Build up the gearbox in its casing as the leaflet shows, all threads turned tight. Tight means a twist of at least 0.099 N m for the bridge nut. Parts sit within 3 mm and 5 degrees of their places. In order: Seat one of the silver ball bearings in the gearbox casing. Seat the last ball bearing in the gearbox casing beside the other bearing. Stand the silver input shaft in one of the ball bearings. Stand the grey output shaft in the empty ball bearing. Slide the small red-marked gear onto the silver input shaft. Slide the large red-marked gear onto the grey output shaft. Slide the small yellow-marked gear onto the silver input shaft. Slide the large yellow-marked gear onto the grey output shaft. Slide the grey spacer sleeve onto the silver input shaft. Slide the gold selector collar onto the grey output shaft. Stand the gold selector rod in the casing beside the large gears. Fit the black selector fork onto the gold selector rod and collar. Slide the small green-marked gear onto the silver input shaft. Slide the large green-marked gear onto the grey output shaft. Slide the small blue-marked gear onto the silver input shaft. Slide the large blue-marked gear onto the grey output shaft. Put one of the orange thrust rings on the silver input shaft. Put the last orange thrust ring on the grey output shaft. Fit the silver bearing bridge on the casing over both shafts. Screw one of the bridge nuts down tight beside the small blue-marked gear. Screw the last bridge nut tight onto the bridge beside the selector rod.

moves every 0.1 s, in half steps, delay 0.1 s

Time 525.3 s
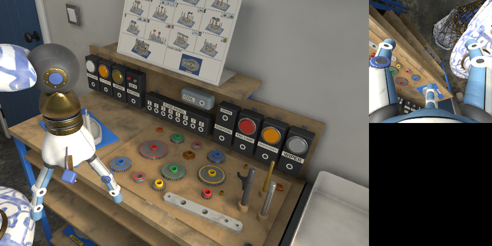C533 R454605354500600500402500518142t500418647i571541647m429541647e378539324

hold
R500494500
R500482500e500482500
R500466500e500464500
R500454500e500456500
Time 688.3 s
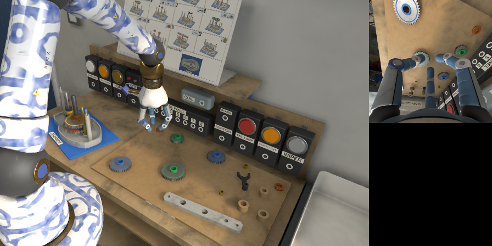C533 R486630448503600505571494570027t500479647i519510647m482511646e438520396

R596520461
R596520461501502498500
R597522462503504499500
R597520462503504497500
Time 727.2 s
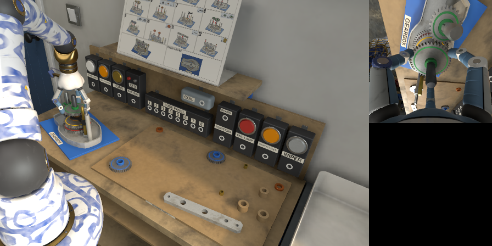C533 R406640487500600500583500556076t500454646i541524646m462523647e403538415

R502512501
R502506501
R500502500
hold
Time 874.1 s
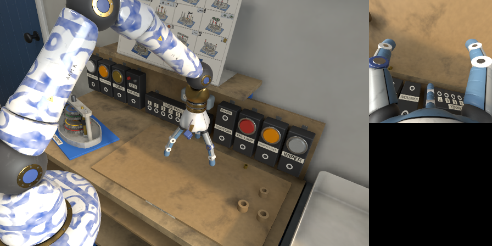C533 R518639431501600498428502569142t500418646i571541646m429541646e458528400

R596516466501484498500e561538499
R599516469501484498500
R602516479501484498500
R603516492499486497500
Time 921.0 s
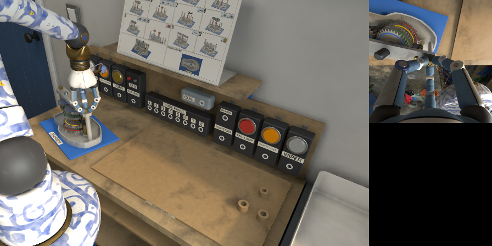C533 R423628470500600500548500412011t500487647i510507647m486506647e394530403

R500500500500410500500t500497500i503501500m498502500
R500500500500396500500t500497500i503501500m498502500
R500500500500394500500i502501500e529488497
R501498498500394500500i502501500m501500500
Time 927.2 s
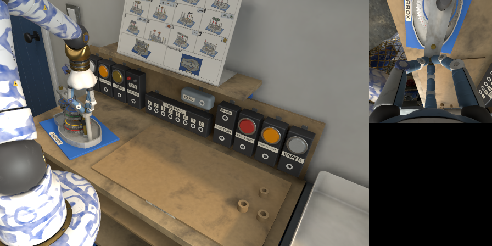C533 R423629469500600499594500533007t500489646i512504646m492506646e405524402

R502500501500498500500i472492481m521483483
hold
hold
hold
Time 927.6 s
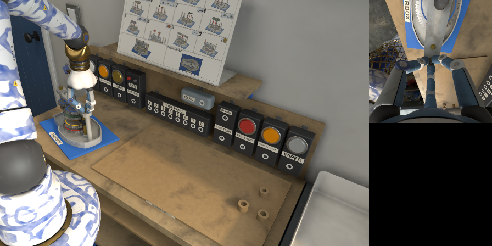C533 R423629469500600499594500534007t500489646i512504646m491506646e405524402

Rt501520487i471493481
hold
R502500501500504500500
R502500501500508500500
R502500501500506500500t501520488m521482483
hold
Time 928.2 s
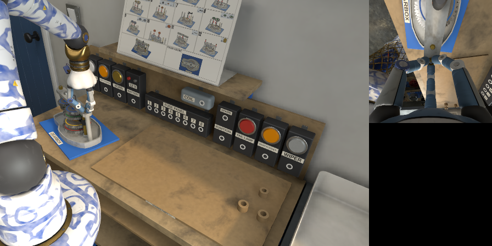C533 R423629469500600499595500531007t500489645i512504646m491506646e405524402

hold
R502498501t501512494i481495490m513489491
Rt500502499i496499499m502498499
R502496501t500499500i501500500m499500500
R502494501i501501500m499501500
R502486501t500499499i501501499m499501499
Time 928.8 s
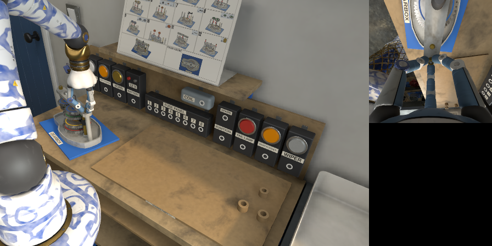C533 R423628469500600499595500530010t500487646i514504647m490507647e405524401

R500472500t500499499i501502499m498501499
R501456498t500493500i505505500m492504500
R502442494t500487501i510508501m488506501
R514436482t500483501i513509501m484508501
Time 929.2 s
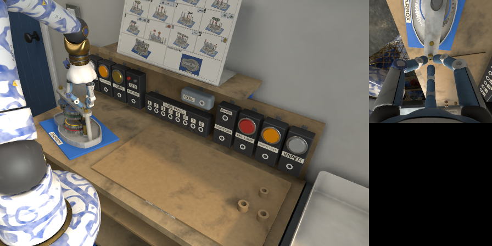C533 R423621469500600500595500530020t500482646i517508646m485510646e407521397

R529440466t500482500i515510500m484509500
R544456451t500484500i515509500m484509500
R553472439
R554484436t500495500m494503500
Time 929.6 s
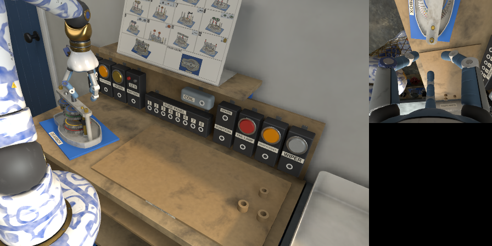C533 R429610462500600500595500530058t500462647i532518647m469519647e412517389

R555490434
R557492435
R553492439
R533494462
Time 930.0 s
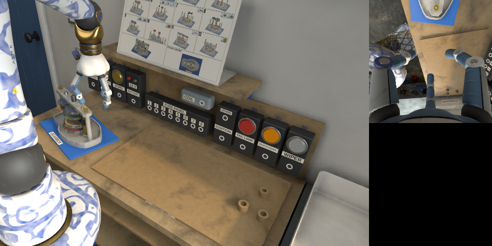C533 R442607446499600500595501530069t500457647i537521647m463521647e423511374

hold
hold
hold
hold
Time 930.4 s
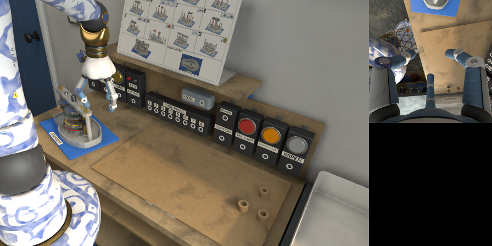C533 R445607443500600500595500530070t500457647i537521647m463521647e424511372

hold
hold
hold
hold
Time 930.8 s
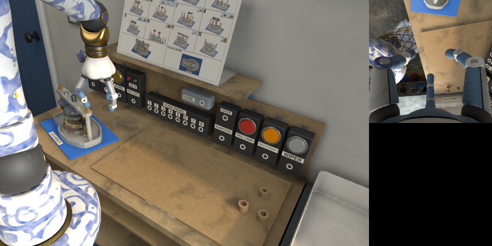C533 R445607443500600499595500530070t500457647i537521647m463521647e424511372

hold
hold
hold
hold
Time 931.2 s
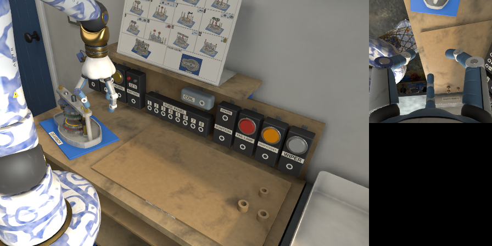C533 R445607443500600499595500530070t500457647i537521647m463521647e424511372

done
